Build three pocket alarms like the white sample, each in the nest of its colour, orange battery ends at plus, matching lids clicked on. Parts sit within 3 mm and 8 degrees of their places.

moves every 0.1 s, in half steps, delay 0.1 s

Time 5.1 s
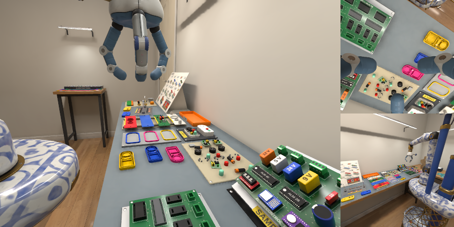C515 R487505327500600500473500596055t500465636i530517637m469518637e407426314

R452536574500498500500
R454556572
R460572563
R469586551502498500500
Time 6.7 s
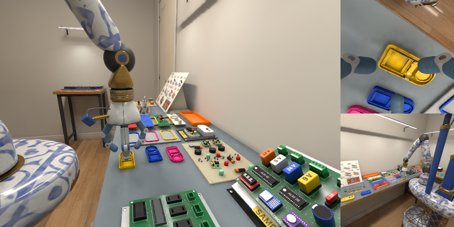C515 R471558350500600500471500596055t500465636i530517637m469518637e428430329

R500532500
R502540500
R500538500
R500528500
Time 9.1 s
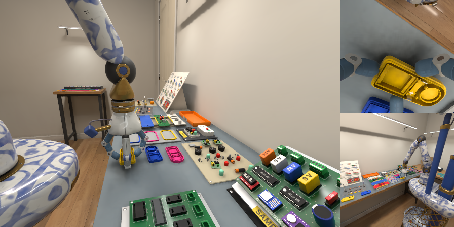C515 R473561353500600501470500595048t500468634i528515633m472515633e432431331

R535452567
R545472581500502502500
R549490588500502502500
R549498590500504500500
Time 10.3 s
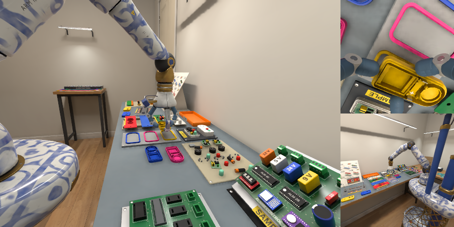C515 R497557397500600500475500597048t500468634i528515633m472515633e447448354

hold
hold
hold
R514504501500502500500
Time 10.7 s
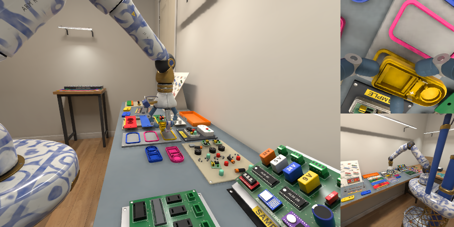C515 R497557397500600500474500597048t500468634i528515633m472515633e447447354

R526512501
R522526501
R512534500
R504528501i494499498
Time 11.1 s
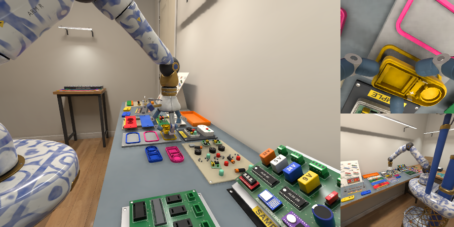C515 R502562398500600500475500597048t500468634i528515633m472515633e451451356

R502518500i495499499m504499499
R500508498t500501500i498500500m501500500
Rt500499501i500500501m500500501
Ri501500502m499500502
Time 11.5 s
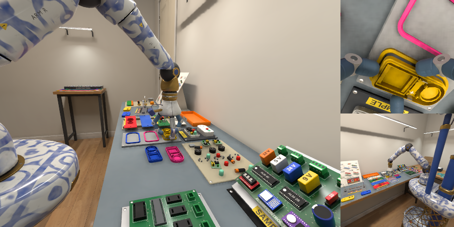C515 R502565398500600500475500597049t500468634i528516634m471516634e452452356

Rt500498503i502500503m499501503
Rt500499502m499501502
R500496500t500499501
R500480498i501501501
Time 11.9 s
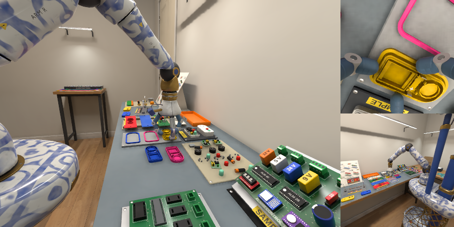C515 R502565398500600500475500597052t500467636i530516637m470517636e452452356

R502462492t500499500
R506458460t500499500
R511468425t500499500m499501500
R516482401t500499500i500501500
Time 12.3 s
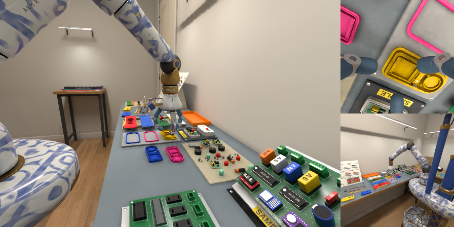C515 R503557389500600501475499597053t500466636i530517637m470517636e450447350

R520494394498498500500
R520500394
R517502399500498502500e502486462
R512508423500498502500
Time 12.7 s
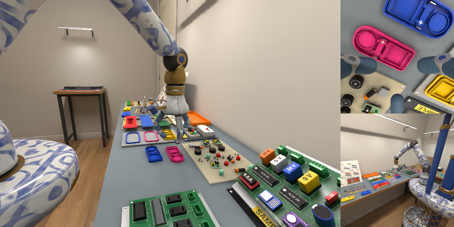C515 R507556367500600501474499597054t500465636i530517637m469518636e450442339

R508514451
R505512476498500500500
hold
hold
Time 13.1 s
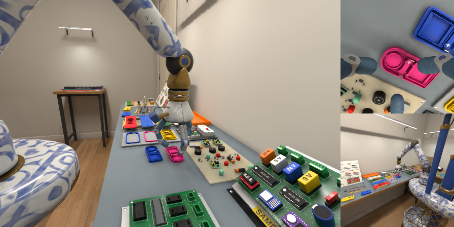C515 R508559360500600500474500596054t500465636i530517637m469518636e451442337

hold
R500520500
R500540500
R500542502
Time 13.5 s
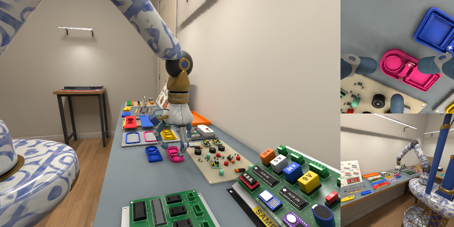C515 R508563360500600500474500596054t500465636i530517637m469518636e453444338

R500534502t500501499i498499497m503498497
R500520500t500505496i496498496m505497496
R500508500
R500504500i501501500m500501500
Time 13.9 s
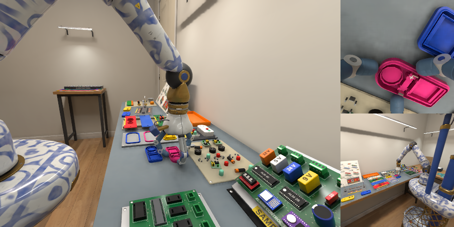C515 R508568360500600500474500596048t500468634i528516634m472516633e456446339

R500504500t500498502i498499500m502499500
R500504500t500501502i495497498m505497498
R500506500i494497498m506497498
Rt500503500
R500502500
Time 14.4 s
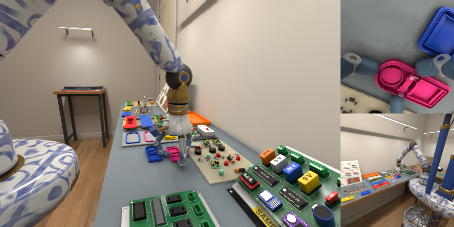C515 R508568360500600500474500596048t500468635i528516634m472515633e456447339

R500486502500502500500
R497466504500512500500
R492450511500542500500
R485448521500570500500
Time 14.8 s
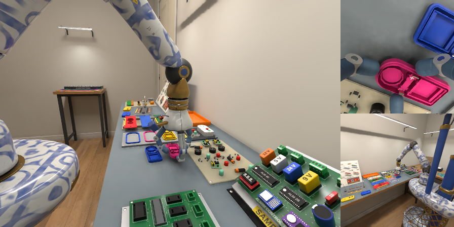C515 R507562361500600500488500599047t500469635i528516634m472515633e452444340

R479458532500582500500
R476472538502586500500
R474484537502586500500
R476490538500586500500m505499498
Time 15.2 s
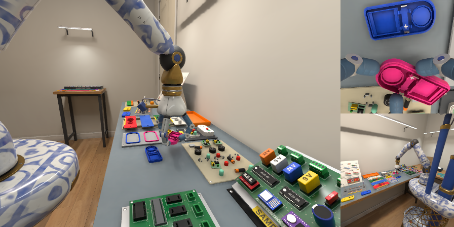C515 R502555369500600500549500587047t500469635i528516634m472515633e444441344

R476496538500586502500
R476498536502586502500e474504536
R476498536502586500500
R476500536500586500500m505500498
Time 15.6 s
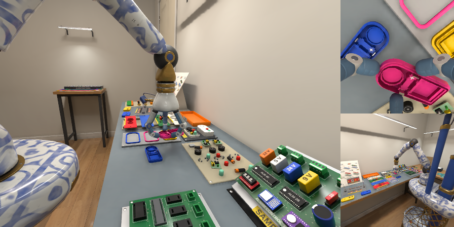C515 R497555377500600500592500540047t500469635i528516634m472515633e438441352

R477500534500586500500
R477500534502586500500
R476500536502586500500
R476500538502586500500
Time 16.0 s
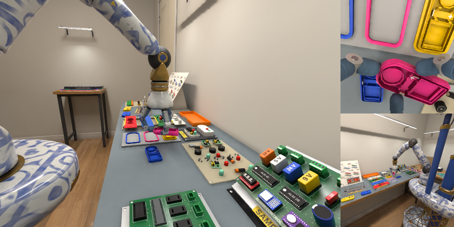C515 R492555384500600500597500476047t500469635i528516634m473515633e433443358

R473500539500586500500
R473500539500586502500m505500499
R471500543502586502500e464514537
R471502543502582500500e462516537
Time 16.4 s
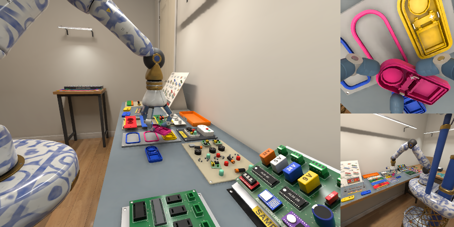C515 R487555393499600500563501422047t500469635i528516634m473515634e426445366

R474510537500572500500t500501499
R482518529500556500500
R490514516500532500500
hold
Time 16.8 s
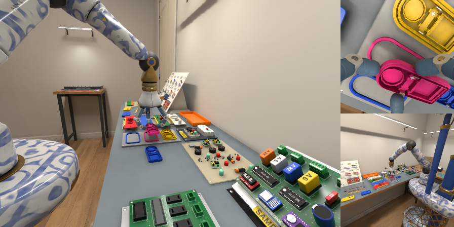C515 R483557400500600500526500403047t500469635i528516634m473516634e421449372

Ri494499498m506499498
hold
R500502502500500500500
R498506512500502500500
R496514520500504500500
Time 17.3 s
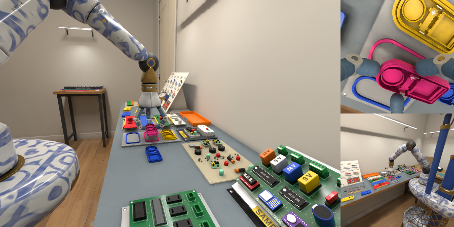C515 R482558400500600500525500403047t500469635i528516634m473516634e421449372

R497526516500504500500
R500532508500504500500
R499528504
R500518502i495499499m504499499
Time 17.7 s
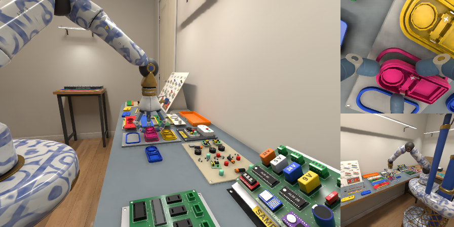C515 R482564403500600500522500402047t500469635i528516634m473516634e423453376

Ri498500500m502500500
Rt500499501i500500501m500500501
Ri502501502m499501502
Rt500498502i502501503m498501503
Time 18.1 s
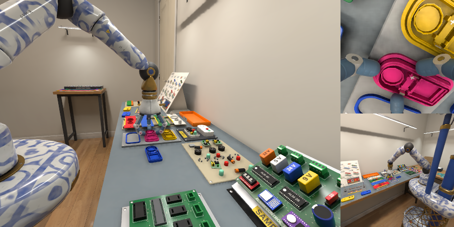C515 R482565403500600500522500402048t500469635i529516635m472516634e423453376

Ri502501502
R500498498
R500482498500496500500
R501466494500486500500m498501501
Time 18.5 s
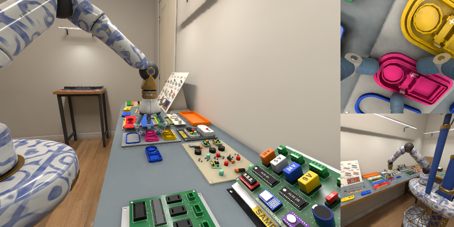C515 R482564403500600500522500403051t500467637i530517637m471516637e423452375

R504460480500458500500m499501500
R507466467500428500500t500498500
R510478459500414500500
R509490457500412500500t500498500
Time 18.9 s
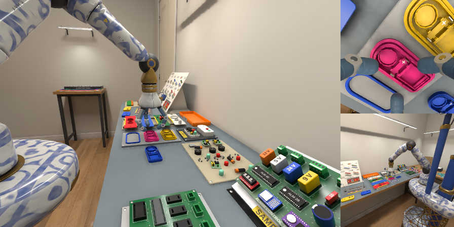C515 R483557398500600500557500418053t500466637i530517637m470517637e425446367

R509496457500414500500
R510498459498414498500m499500500
R508500461498412500500
R508500463498412500500
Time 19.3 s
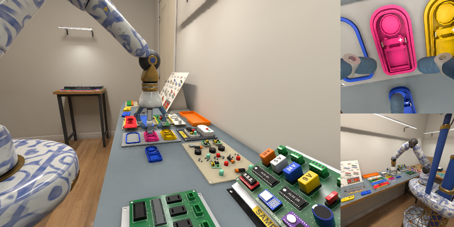C515 R485556389500600500596500471054t500465637i530517637m470517637e430441358

R508500463500412500500
R509498465500412500500e514490472
R508500463498414500500
R507500465498414500500
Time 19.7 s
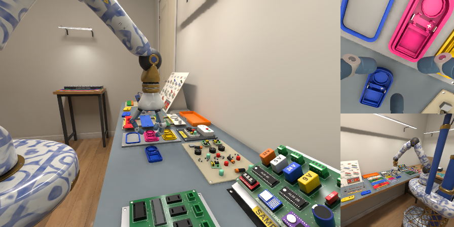C515 R486556381500600500593500536054t500465637i530517637m469517637e433439351

R508500463500412500500
R508500461500412500500
R509500459498412500500
R510500459498412500500
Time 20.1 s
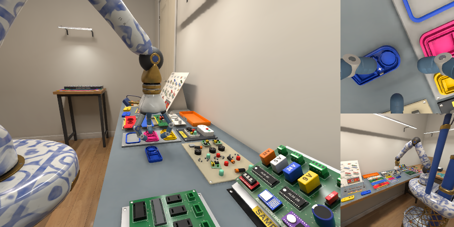C515 R488556373500600500552500585054t500465637i530517637m469517637e436437344

R511500457500412500500
R509500455500414500500
R507508458498424500500
R506518469498440500500
